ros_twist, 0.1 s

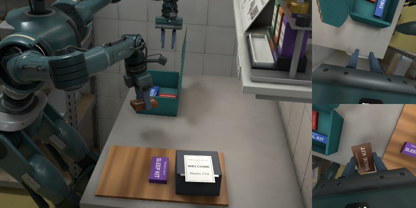R 405 -125 922, 18 10 -98, 53 -85 1, 49. L 430 350 946, 0 -18 -98, -100 -1 0, 30. Base. Camera 586 -1295 1555, -11 87 -48, 99 13 2

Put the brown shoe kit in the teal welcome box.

right_twist: {linear: {x: 0.053, y: 0.215, z: -0.010}, angular: {x: -0.02, y: -0.01, z: -0.69}}
right_gripper: {position: 0.047}
left_twist: {linear: {x: 0.000, y: 0.000, z: 0.000}, angular: {x: 0.00, y: 0.00, z: 0.00}}
left_gripper: {position: 0.030}
cmd_vel: {linear: {x: 0.000, y: 0.000}, angular: {z: 0.00}}
